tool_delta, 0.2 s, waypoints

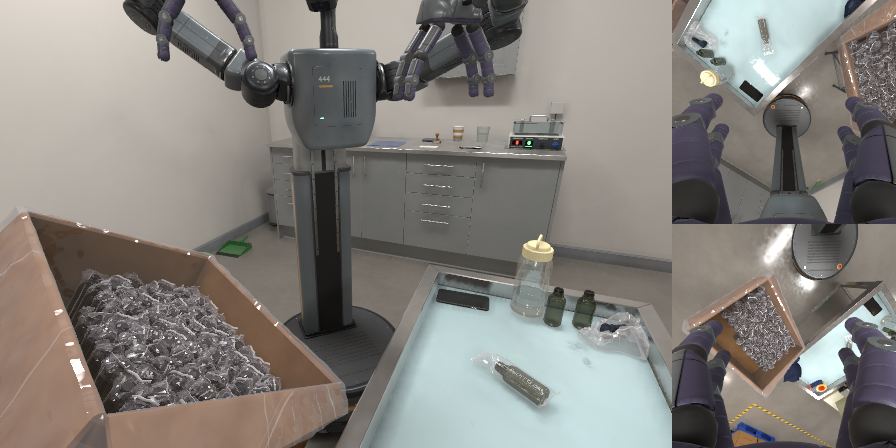R -265 -82 819, 0 100 0, 95 0 32, 151, tips 22 -87 176, 22 87 176, -22 87 176, -22 -87 176. L 211 8 736, 0 100 0, -95 0 -32, 151, tips 22 88 176, 22 -88 176, -22 -88 176, -22 88 176. Camera 619, -1 36 93, 100 3 0

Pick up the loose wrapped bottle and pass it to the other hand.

R501500511 L499499511
